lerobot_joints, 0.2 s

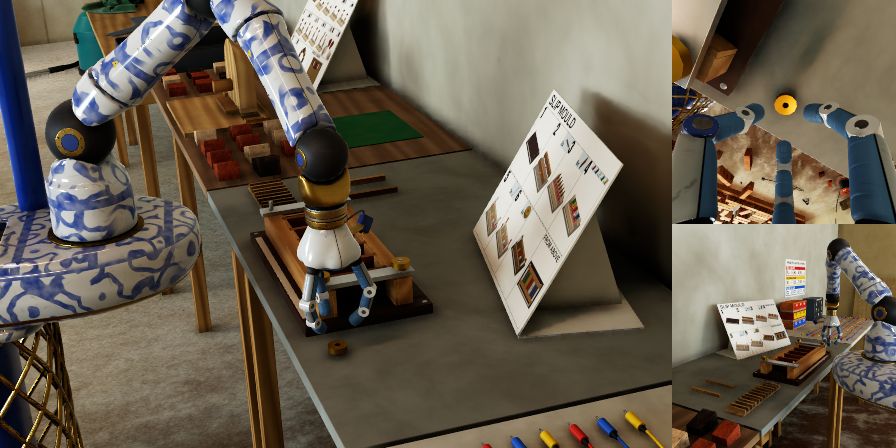R joints 15 43 -35 103 34 46 9, 414 -305 923, 0 1 -100, 25 -97 -1, 45, tips 0 -31 147, 26 16 146, -26 15 146. Torso joints 595. Base. Camera 257 -1726 1638, 11 92 -37, 99 -15 -7
{"j1.pos": 14.6, "j2.pos": 43.1, "j3.pos": -35.1, "j4.pos": 102.6, "j5.pos": 33.6, "j6.pos": 45.6, "j7.pos": 8.5, "grip.pos": 32, "thumb_x.pos": 0.0, "thumb_y.pos": -31.1, "thumb_z.pos": 146.6, "index_x.pos": 26.5, "index_y.pos": 15.5, "index_z.pos": 146.4, "middle_x.pos": -26.2, "middle_y.pos": 15.0, "middle_z.pos": 146.5, "t1.pos": 595.0, "forward.pos": 0.0, "left.pos": 0.0, "turn_left.pos": 0.0}

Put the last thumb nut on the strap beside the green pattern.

{"j1.pos": 15.1, "j2.pos": 44.6, "j3.pos": -34.1, "j4.pos": 102.9, "j5.pos": 34.6, "j6.pos": 43.4, "j7.pos": 8.1, "grip.pos": 32, "thumb_x.pos": 0.0, "thumb_y.pos": -30.8, "thumb_z.pos": 146.1, "index_x.pos": 27.0, "index_y.pos": 15.8, "index_z.pos": 146.5, "middle_x.pos": -26.5, "middle_y.pos": 15.2, "middle_z.pos": 146.6, "t1.pos": 595.0, "forward.pos": 0.0, "left.pos": -0.1, "turn_left.pos": 0.0}
